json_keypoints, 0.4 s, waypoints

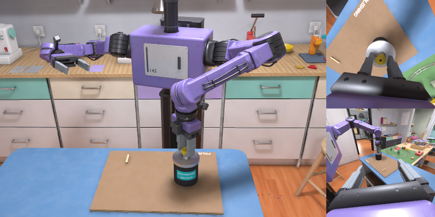R 322 -320 294, 39 91 -12, 91 -37 18, 94. L 518 209 136, 0 0 -100, 59 80 0, 40. Camera 1386 466 773, -82 -32 -47, -35 94 -3
{"right": {"points": [275.0, -429.3, 309.0, 270.1, -299.0, 283.8, 374.1, -340.9, 304.6]}, "left": {"points": [518.7, 208.4, 256.2, 536.2, 232.9, 136.3, 500.8, 185.0, 136.1]}}

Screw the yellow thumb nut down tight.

{"right": {"points": [275.0, -429.2, 309.0, 270.1, -298.9, 283.8, 374.1, -340.8, 304.6]}, "left": {"points": [518.4, 208.4, 256.7, 524.2, 217.0, 136.7, 512.3, 200.9, 136.7]}}
